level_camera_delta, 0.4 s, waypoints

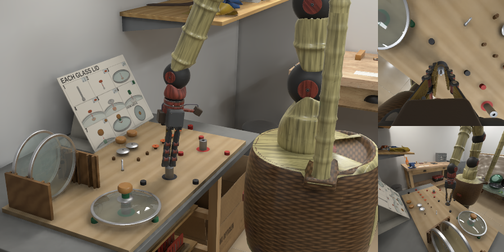R -63 692 1470, -10 99 -3, -27 0 96, 18. Base. Camera 772, 0 37 93, 100 -1 0

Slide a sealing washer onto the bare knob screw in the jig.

R498453509500503499500 B500500500
